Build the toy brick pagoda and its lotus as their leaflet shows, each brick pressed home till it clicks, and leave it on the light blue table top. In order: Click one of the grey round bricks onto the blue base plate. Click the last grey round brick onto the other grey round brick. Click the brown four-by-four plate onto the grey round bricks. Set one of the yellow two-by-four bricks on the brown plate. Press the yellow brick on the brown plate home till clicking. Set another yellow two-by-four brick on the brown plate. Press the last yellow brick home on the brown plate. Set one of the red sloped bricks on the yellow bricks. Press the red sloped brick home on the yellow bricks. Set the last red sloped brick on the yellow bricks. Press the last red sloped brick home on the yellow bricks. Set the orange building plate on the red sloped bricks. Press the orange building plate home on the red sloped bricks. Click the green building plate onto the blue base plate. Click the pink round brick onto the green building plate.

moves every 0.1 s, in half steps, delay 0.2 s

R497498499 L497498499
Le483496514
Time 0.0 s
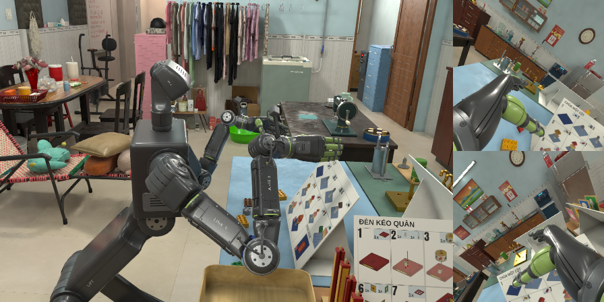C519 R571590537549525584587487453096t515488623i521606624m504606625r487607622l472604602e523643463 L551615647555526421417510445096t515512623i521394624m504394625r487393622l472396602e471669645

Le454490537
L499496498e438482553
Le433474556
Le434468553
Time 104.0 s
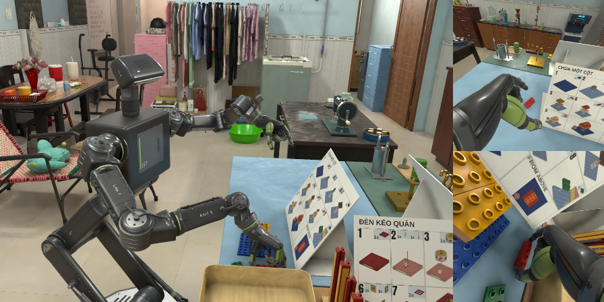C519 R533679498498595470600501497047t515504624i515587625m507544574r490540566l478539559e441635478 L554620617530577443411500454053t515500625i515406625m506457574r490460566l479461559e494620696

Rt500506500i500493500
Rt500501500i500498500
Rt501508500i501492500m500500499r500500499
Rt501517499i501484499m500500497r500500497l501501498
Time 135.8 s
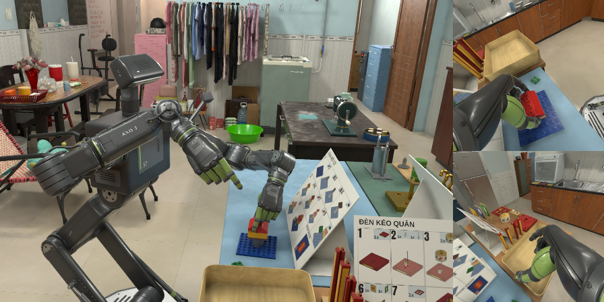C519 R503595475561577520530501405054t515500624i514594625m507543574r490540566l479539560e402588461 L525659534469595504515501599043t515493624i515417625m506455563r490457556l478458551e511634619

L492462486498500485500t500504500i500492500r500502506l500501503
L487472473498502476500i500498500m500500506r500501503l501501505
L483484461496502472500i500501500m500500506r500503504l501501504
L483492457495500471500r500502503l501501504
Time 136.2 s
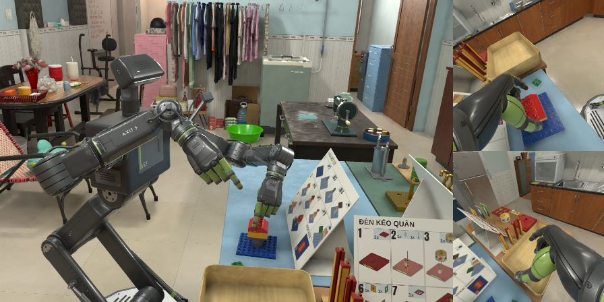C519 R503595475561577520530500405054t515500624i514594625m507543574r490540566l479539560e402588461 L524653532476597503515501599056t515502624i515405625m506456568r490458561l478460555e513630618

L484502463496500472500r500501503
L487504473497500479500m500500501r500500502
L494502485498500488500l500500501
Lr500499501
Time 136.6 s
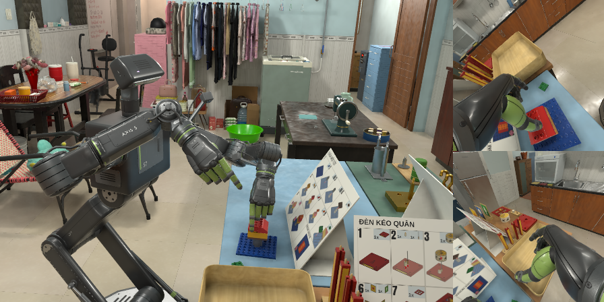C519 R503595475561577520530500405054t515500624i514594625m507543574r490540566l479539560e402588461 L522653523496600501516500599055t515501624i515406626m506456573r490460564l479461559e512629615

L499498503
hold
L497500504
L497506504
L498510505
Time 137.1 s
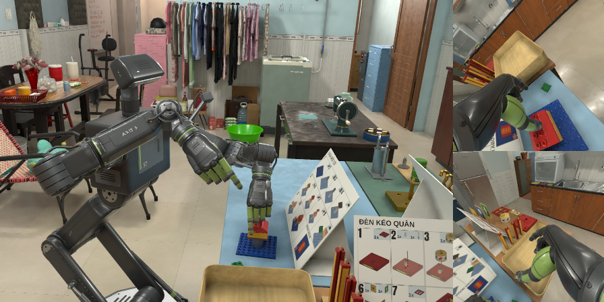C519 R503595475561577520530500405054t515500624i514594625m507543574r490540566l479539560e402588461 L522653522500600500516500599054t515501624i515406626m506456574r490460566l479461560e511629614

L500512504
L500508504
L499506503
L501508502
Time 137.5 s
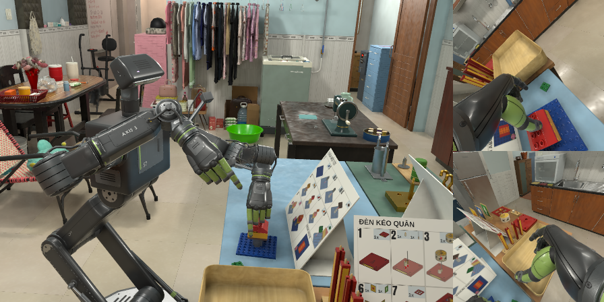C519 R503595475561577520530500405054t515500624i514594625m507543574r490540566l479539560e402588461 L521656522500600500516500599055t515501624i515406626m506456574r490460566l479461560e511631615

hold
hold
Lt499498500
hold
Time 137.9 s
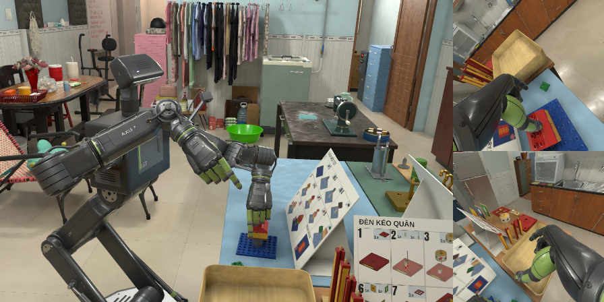C519 R503595475561577520530500405054t515500624i514594625m507543574r490540566l479539560e402588461 L521656522500600501516499599055t516502624i515406626m506456574r490460566l479461560e511630614

Lt499497500
L502510503
L502516503t498497501
L501520502
R501498502 L503524501t498496501
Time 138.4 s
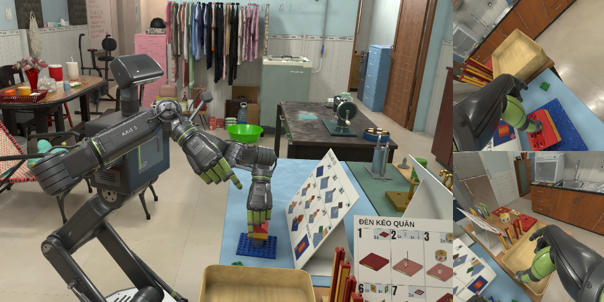C519 R503595475561577520530500405054t515500624i514594625m507543574r490540566l479539560e402588461 L522656522500600501516499599056t516502624i515406626m506456574r490460566l479461560e511630614

L504526503t498495501
L505528504t498493501
L505528504t498492501
Lt497491501
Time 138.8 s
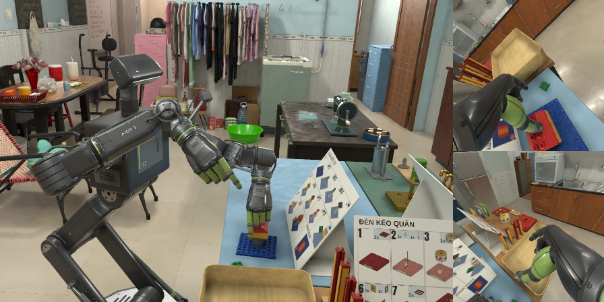C519 R503595475561576519530500405054t515500624i514594625m507543574r490540566l479539560e402588461 L521657521501600502516498599057t516504624i515406626m506456574r490460566l479461560e511630613

hold
Lt497490501
Lt497489501
L505520509
L504516511t496488501
L502510512
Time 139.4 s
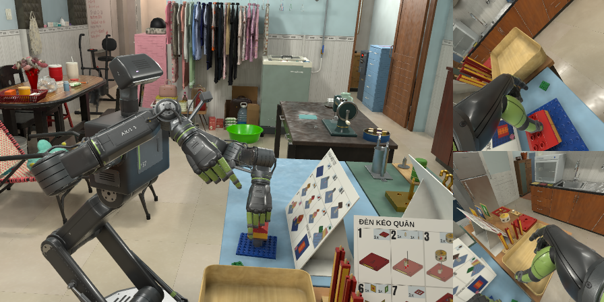C519 R503594475561576519530500405054t515500624i514594625m507543574r490540566l479539560e402588461 L521657521501600503516497599057t516503624i515406626m506456574r490460566l479461560e511630613

L499506514t496490500
L497504515t496492500
L496500514t497495500
L496496509
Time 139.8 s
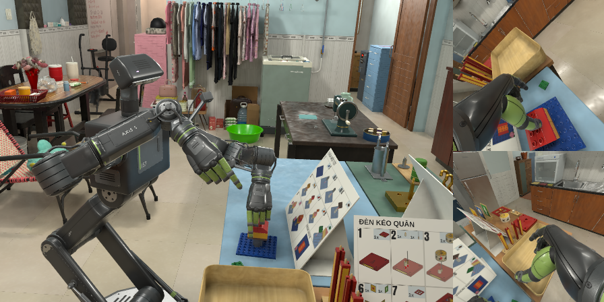C519 R503595475561577520530500405054t515500624i514594625m507543574r490540566l479539560e402588461 L521656523500600502515498599050t514496625i515406626m506456574r490460566l479461560e511631616

L496490505t499501500
L496482505t500503500
L497478504t502506500
Lt503506500
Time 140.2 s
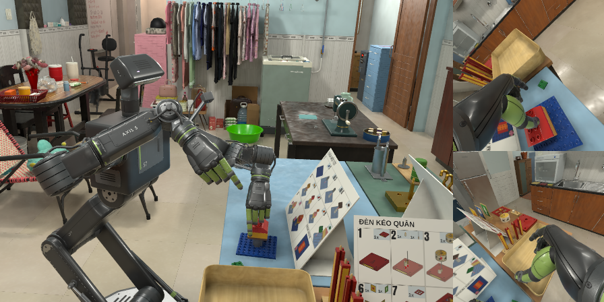C519 R504595475561577520530501405054t515500624i514594625m507543574r490540566l479539560e402588461 L521655524500600501516499599047t512493625i515406626m506456574r490460566l479461560e512631617

L498494501t502505500
hold
hold
L499480503
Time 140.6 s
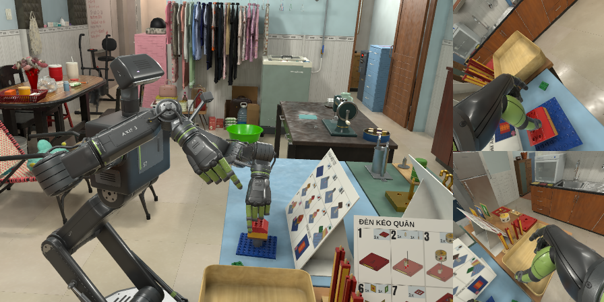C519 R503595475561577520530500405054t515500624i514594625m507543574r490540566l479539560e402588461 L521653524500600500516500599053t515500625i515406626m506456574r490460566l479461560e512630617

L499462503
L499452503
L497456504
L497472502
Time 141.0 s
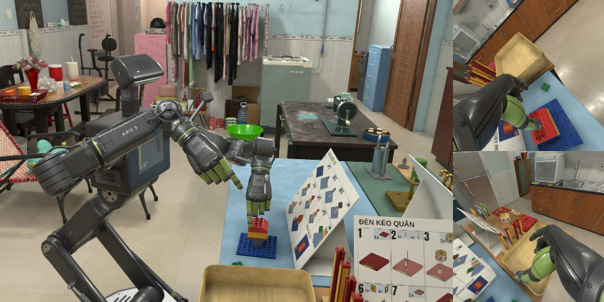C519 R503595475561577520530500405054t515500624i514594625m507543574r490540566l479539560e402588461 L521647524500600500516500599054t515500625i515406626m506456574r490460566l479461560e513627616

L499488503
hold
L499498503
hold
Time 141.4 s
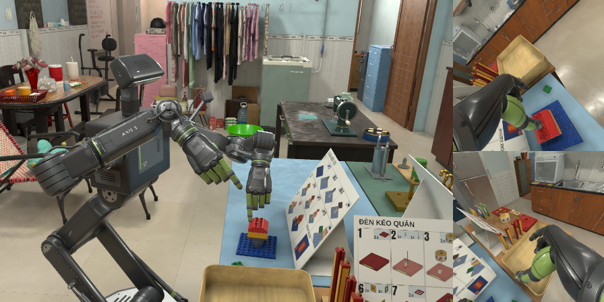C519 R503595475561577520530500405054t515500624i514594625m507543574r490540566l479539560e402588461 L521644525500600500516500599054t515500625i515406626m506456574r490460566l479461560e513625615

Lt500502500i500498500
Lt500505500i500494500
Lt500509499i500491499
Lt500510498i500491498
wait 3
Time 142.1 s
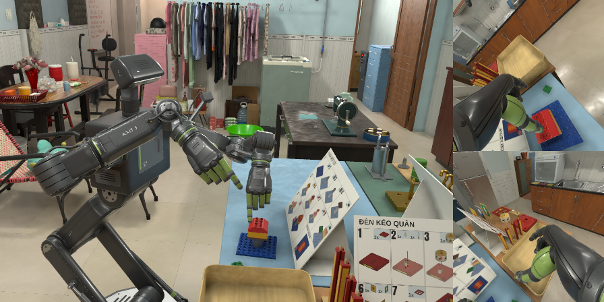C519 R503595475561577520530500405054t515500624i514594625m507543574r490540566l479539560e402588461 L521644524500600500516500599068t515510624i515396624m506456574r490460566l479461560e513625615

hold
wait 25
L507496533500490500500t500485501i500516500
L514492566501480502500t500483499i500518498
L520490589500472504500t500484496i500515495e516510582
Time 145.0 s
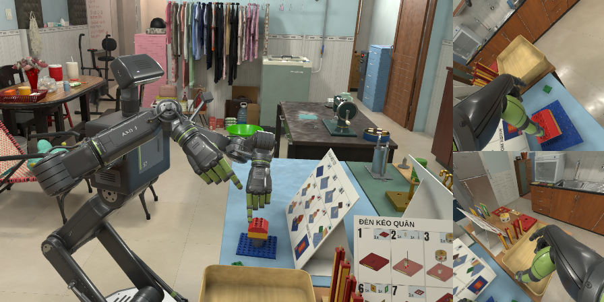C519 R503595475561577520530500405054t515500624i514594625m507543574r490540566l479539560e402588461 L521644525500600500515500599071t515512623i515395624m506456574r490460566l479461560e514626618

L522490600500470504500t500488489i501514483
L523490606500468504500t501489485i501512486
L524488604500468504500t501490487i500505491
L525488605500466504500t500495496i500501500l500500499
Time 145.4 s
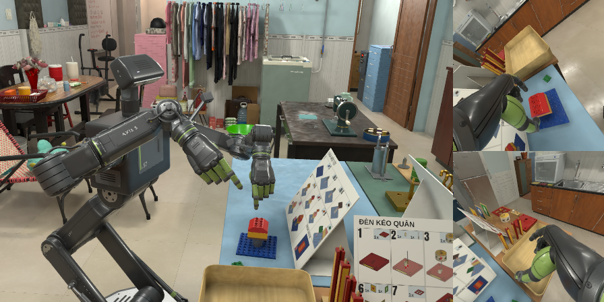C519 R504595475561577520530500405054t515500624i514594625m507543574r490540566l479539560e402588461 L525642544498600500494500600037t515490617i516420613m506456574r490460566l479461560e516628637

L523488606500468504500t500497497i500501499l501500500
L523490606498468505500t500499500
L524490608498468505500t500494499i501507497m500500497r500500497l500500498
L523490606500468504500t500499499i500500499m500500501r500500501l499500500
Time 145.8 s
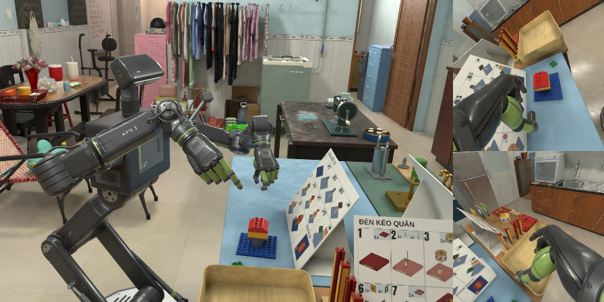C519 R503595475561577520530500405054t515500624i514594625m507543574r490540566l479539560e402588461 L531640566495600498470500595028t516483608i516424609m506456574r490460566l479461559e514630658

L525488605499466503500i500499500r500500501l500500501
L525488605499466503500
L523490606498468505500
L523490606497468504500
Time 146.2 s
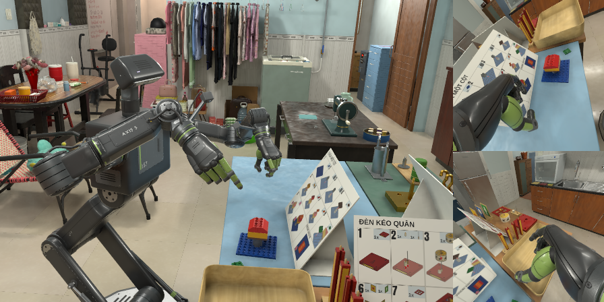C519 R504595475561577520530500405054t515500624i514594625m507543574r490540566l479539560e402588461 L536638589493600495447501585025t516481607i516425607m506456574r490460566l478461560e506628677

L522488605497468504500e447470580
L516488606499468503500e439460580
L511488606497468504500
L505488607497468502500
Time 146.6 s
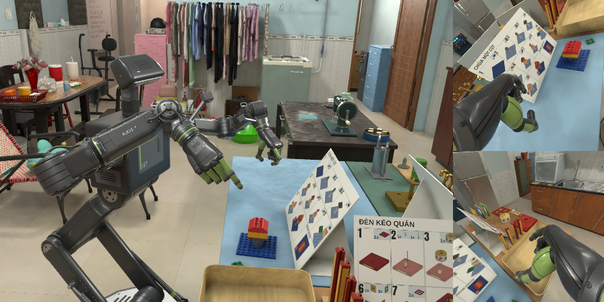C519 R504595475561577520530500405054t515500624i514594625m507543574r490540566l479539560e402588461 L541636612491599491428500569026t516481606i516425607m506456575r490459566l479461560e494622695

L501488607497466502500
L493488607498466501500
L489488607498468501500e391380547
L486486606497468502500e392388528
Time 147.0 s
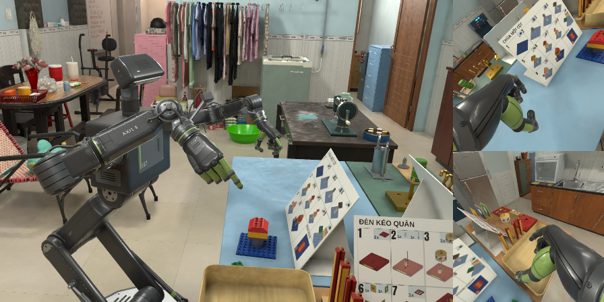C519 R504595475561577519530500405054t515500624i514594625m507543574r490540566l479539560e402588461 L542634635492599486413500549026t516481606i516425607m506456575r490459566l479461560e475605711

L485486607497466502500
L485486607496466500500
L486488606496468500500
L486488606497468502500
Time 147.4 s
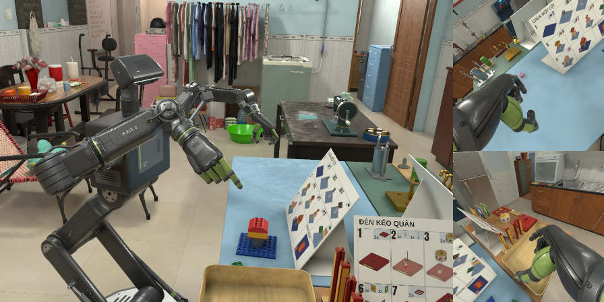C519 R503594475561577519530500405054t515500624i514594625m507543574r490540566l479539560e402588461 L540632658495598483404500526026t516481606i516425607m506456575r490459566l479461560e453585715

L485490607497468502500
L486490606497466499500
L485488605497466499500
L486488602498468501500
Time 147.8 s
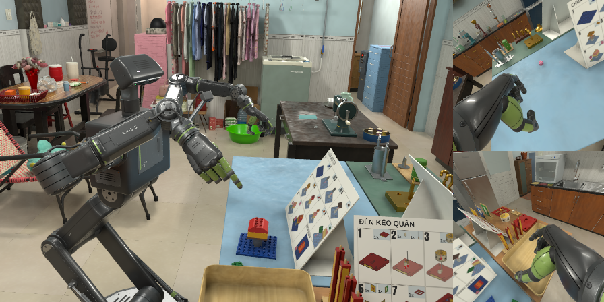C519 R503594475561577519530500405054t515500624i514594625m507543574r490540566l479539560e402588461 L537630681500598478400500502026t516481606i516425607m506456575r490459566l479461560e439579714

L486490597498470501500
L488490585497474499500
L491490574497476499500
L493492557498482501500
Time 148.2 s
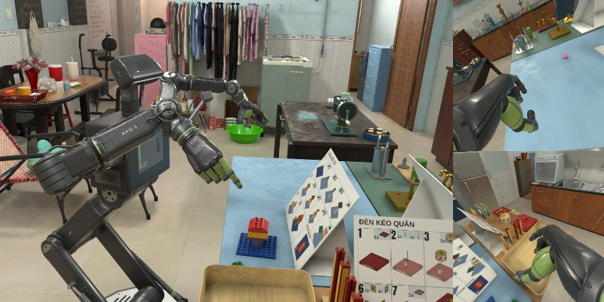C519 R503594475561577519530500405054t515500624i514594625m507543574r490540566l479539560e402588461 L534628702505597476402500479026t516481606i516425607m506456575r490459566l479461560e431578713

L494494542500486500500
L497496523
hold
hold
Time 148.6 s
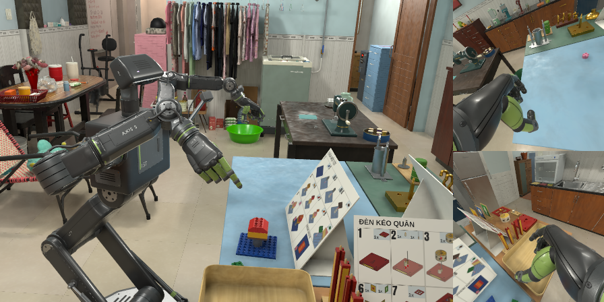C519 R503594475561577519530500405054t515500624i514594625m507543574r490540566l479539560e402588461 L533626714509597476406500467026t516481606i516425607m506456575r490459566l479461560e429578713

hold
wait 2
L502500495
L501500493
hold
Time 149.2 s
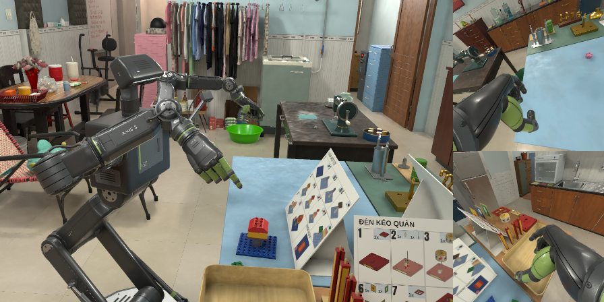C519 R503594475561577519530500405054t515500624i514594625m507543574r490540566l479539560e402588461 L533626714509597476406500467026t516481606i516425607m506456575r490459566l479461560e430578713

L499496498500498500500
hold
hold
B500501498
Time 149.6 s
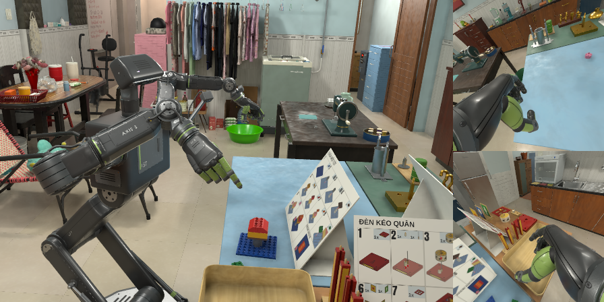C519 R503594475561577519530500405054t515500624i514594625m507543574r490540566l479539560e402588461 L533626714509597476406500466026t516481606i516425607m506456575r490459566l479461560e429578713

B499505491
L502500499 B498509482
B497514473
B496519465
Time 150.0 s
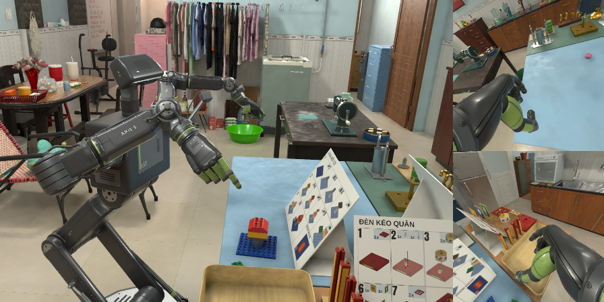C519 R501595474562577518528500404054t515500624i514594625m507543574r490540566l479539560e399588463 L535626712508597476405500468026t516481606i516425607m506456575r490459566l479461560e433578714

B494524457
B494527450
B494531442
B493534436
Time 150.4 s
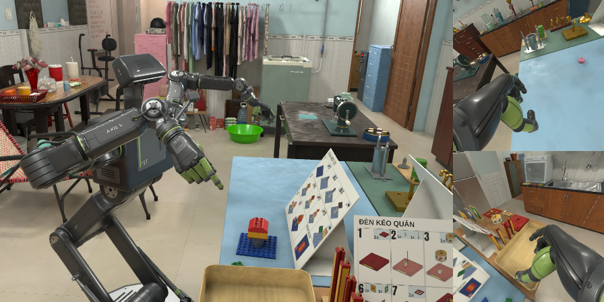C519 R489595474563577511517500401054t515500624i514594625m507543574r490540566l479539560e385588475 L549626706506597475402500479026t516481606i516425607m506456575r490459566l479461560e450578720

B493537431
B493539427
B493541423
B492543420
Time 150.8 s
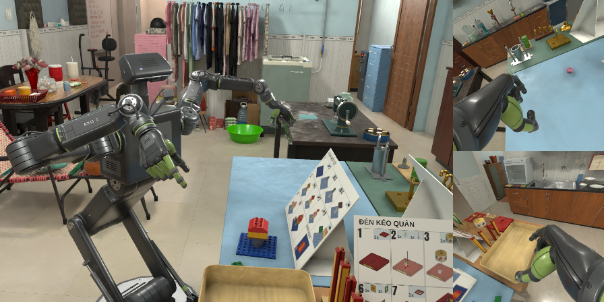C519 R468594476564576499498500400054t515500624i514594625m507543574r490540566l479539560e365588498 L572626692501597475400500498026t516481606i516425607m506456575r490459566l479461560e479578725

B492545417
B492544417
B492544417
B492544419
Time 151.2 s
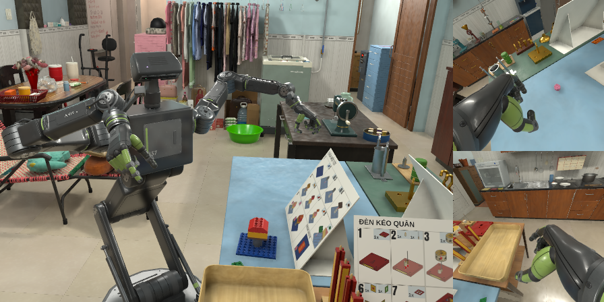C519 R443594484562576483474500404054t515500624i514594625m507543574r490540566l479539560e348589531 L596626668494597475403500522026t516481606i516425607m506456575r490459566l479461560e514578722

B492543421
B493541424
B493539427
B493536433
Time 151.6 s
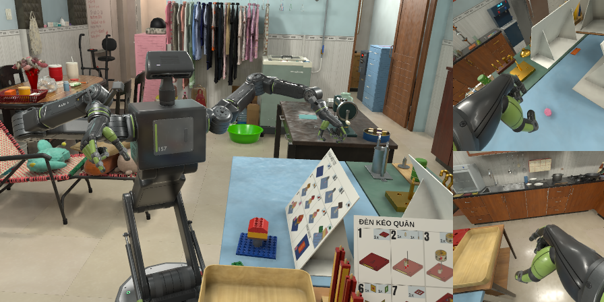C519 R421594497556576469451500413054t515500624i514594625m507543574r490540566l479539560e340589565 L614627640488597477411500545026t516481606i516425607m506456575r490459566l479461560e547578712

B494533438
B494529445
B495525452
B495522459
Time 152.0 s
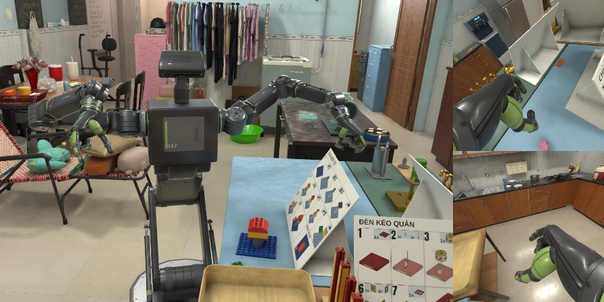C519 R405594512549576458435500424054t515500624i514594625m507543574r490540566l479539560e339589593 L623627613484597480421500562026t516481606i516425607m506456575r490459566l479461560e570578699

B496517468
B497512477
B498507486
B499503494
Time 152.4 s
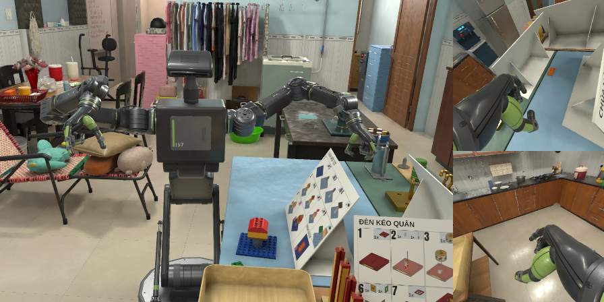C519 R398594522544577453427500432054t515500624i514594625m507543574r490540566l479539560e341589608 L626627598482597482429500570026t516481606i516425607m506456575r490459566l479461560e581577690

hold
hold
hold
hold
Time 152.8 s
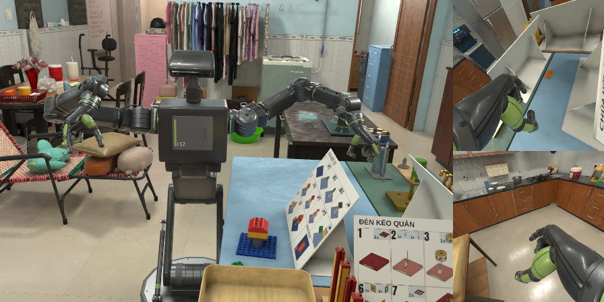C519 R396594523543577452426500433054t515500624i514594625m507543574r490540566l479539560e341589609 L626626595482597482430500572026t516481606i516425607m506456575r490459566l479461560e582577689

hold
hold
hold
L507510475498492501500
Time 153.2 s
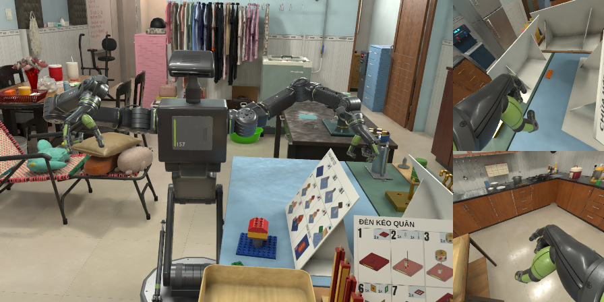C519 R397594523543577452426500433054t515500624i514594625m507543574r490540566l479539560e342588609 L626627595482597482430500572026t516481606i516425607m506456575r490459566l479461560e582578689

L517522449497484502500
L525532431496480505500
L528538423496478505500
L525544422495476503500
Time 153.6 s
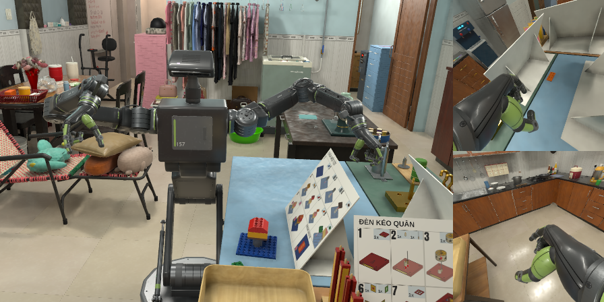C519 R397594523543577452426500433054t515500624i514594625m507543574r490540566l479539560e342588609 L629631586482596479424500565026t516481606i516425607m506456575r490459566l479461560e587577681

L522546426492476502500
L522550428492476502500
L518556430492474502500
L516562434494474501500
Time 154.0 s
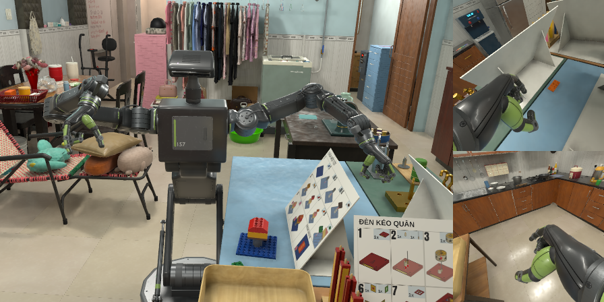C519 R397594523543577452426500433054t515500624i514594625m507543574r490540566l479539560e342588609 L635641570483594471414500550026t516481606i516425607m506456575r490459566l479461560e594582666

L513564438494476501500
L509566442492476502500
L505566447491476500500
L504564454493478499500
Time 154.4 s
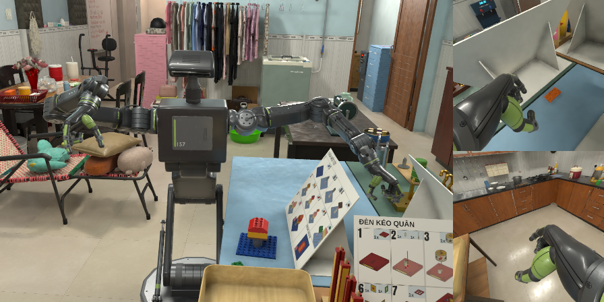C519 R397595523543577452426500433054t515500624i514594625m507543574r490540566l479539560e342588609 L638656556487592464406499534026t516481606i516425607m506456575r490459566l479461560e598596654

L502554462496480500500
L501542469496484500500
L499532478496490500500
L499516489497494499500
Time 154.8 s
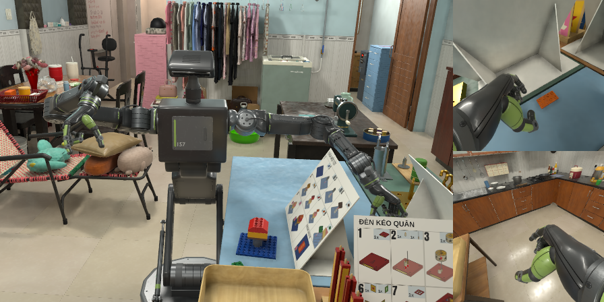C519 R397595523543577452426500433054t515500624i514594625m507543574r490540566l479539560e342588609 L639668547491591459402500520026t516481606i516425607m506456575r490459566l479461560e599611645

L499502498
hold
hold
hold
hold
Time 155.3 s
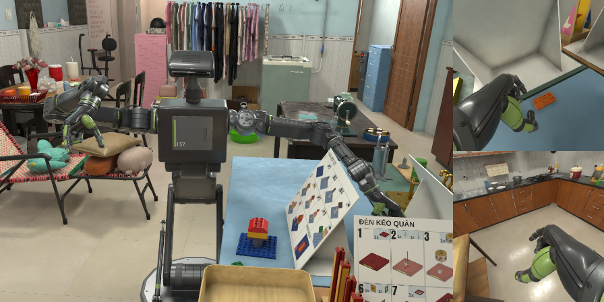C519 R397595523543577452426500433054t515500624i514594625m507543574r490540566l479539560e342588609 L639671545493590458402500518026t516481606i516425607m506456575r490459566l479461560e599614643

L499496503
hold
L497496504
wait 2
L500514479502500499500
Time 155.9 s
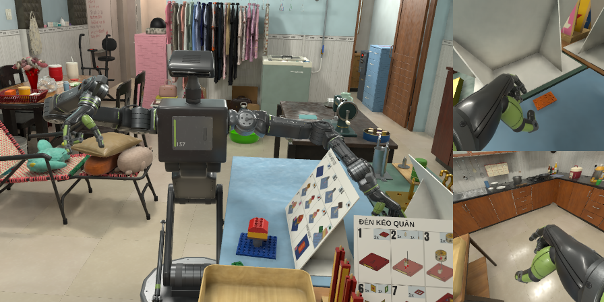C519 R397595523543577452426500433054t515500624i514594625m507543574r490540566l479539560e342588609 L639670545493590458402500518026t516481606i516425607m506456575r490459566l479461560e599613644

L501532456504500500500
L499542445504500500500
L500542452503500498500
L499540470503500498500
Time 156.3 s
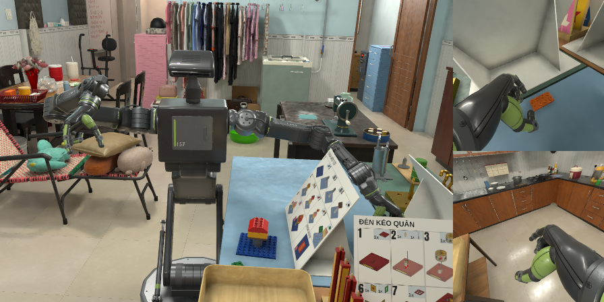C519 R397594523543577452426500433054t515500624i514594625m507543574r490540566l479539560e342588609 L639675539492591460402500518026t516481606i516425607m506456575r490459566l479461560e596623635

L498534488
L499518498
hold
hold
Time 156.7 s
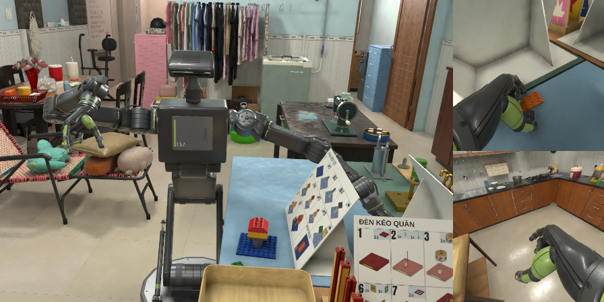C519 R397595522543577452426500433054t515500624i514594625m507543574r490540566l479539560e342588609 L640683533493592462402500518026t516481606i516425607m506456575r490459566l479461560e593629629

L498504501t499501500
Lt500496500i500505500
L497498499
L496492497
L499492498i501505500
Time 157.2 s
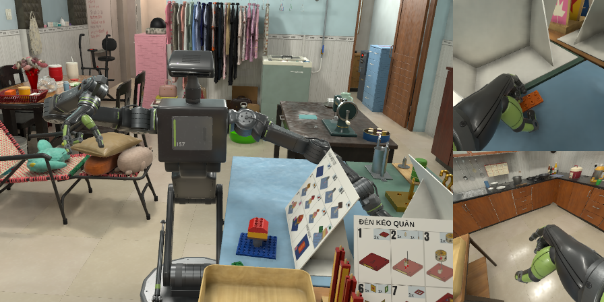C519 R397595523543577452426500433054t515500624i514594625m507543574r490540566l479539560e342588609 L640683534493592462402500518024t517480606i517427607m506456575r490459566l479461560e593629629

Lt500499500
Lt500499500i500505500
Lt500497500i500504500
Lt500496500i500504500
